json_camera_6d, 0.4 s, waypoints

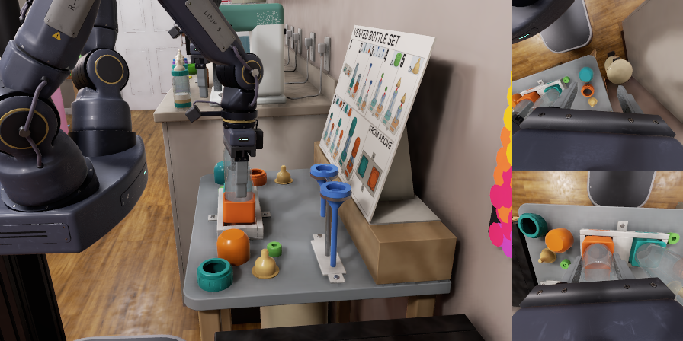R -35 30 856, -2 96 29, -19 -29 94, 56. L -117 -209 1114, 3 93 36, 34 -35 88, 75. Base. Camera 432, -3 -93 -36
{"right": {"position": [-0.035, 0.030, 0.856], "rotation": [-0.981, 0.034, -0.189, -0.190, -0.286, 0.939], "gripper": 0.056}, "left": {"position": [-0.117, -0.209, 1.114], "rotation": [-0.941, -0.093, 0.324, 0.336, -0.347, 0.876], "gripper": 0.075}, "base": [0.000, 0.000, 0.000]}

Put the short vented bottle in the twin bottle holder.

{"right": {"position": [-0.035, 0.036, 0.860], "rotation": [-0.980, 0.056, -0.190, -0.198, -0.308, 0.931], "gripper": 0.046}, "left": {"position": [-0.117, -0.209, 1.114], "rotation": [-0.942, -0.093, 0.324, 0.336, -0.347, 0.876], "gripper": 0.075}, "base": [0.000, 0.000, 0.000]}
